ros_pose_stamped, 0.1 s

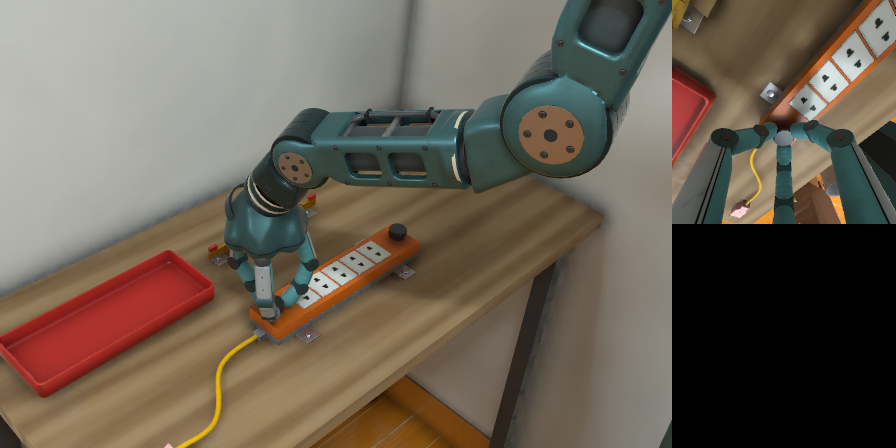R 397 113 47, -10 -3 -99, -97 -24 11, 18, tips 0 -18 152, 15 9 151, -14 8 152. Base. Camera -174 577 733, 57 -56 -61, -67 -74 5
pose: {position: {x: 0.3967, y: 0.1129, z: 0.0469}, orientation: {x: 0.785, y: -0.617, z: -0.031, w: 0.044}}
gripper: {position: 0.0178}
thumb: {thumb_x: 0.0000, thumb_y: -0.0180, thumb_z: 0.1518}
index: {index_x: 0.0149, index_y: 0.0086, index_z: 0.1514}
middle: {middle_x: -0.0143, middle_y: 0.0082, middle_z: 0.1518}
base: {forward: 0.0000, left: 0.0000, turn_left: 0.000}

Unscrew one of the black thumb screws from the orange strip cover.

pose: {position: {x: 0.3969, y: 0.1120, z: 0.0479}, orientation: {x: 0.737, y: -0.673, z: -0.034, w: 0.043}}
gripper: {position: 0.0050}
thumb: {thumb_x: 0.0000, thumb_y: -0.0180, thumb_z: 0.1519}
index: {index_x: 0.0149, index_y: 0.0081, index_z: 0.1514}
middle: {middle_x: -0.0143, middle_y: 0.0078, middle_z: 0.1518}
base: {forward: 0.0001, left: 0.0000, turn_left: 0.000}
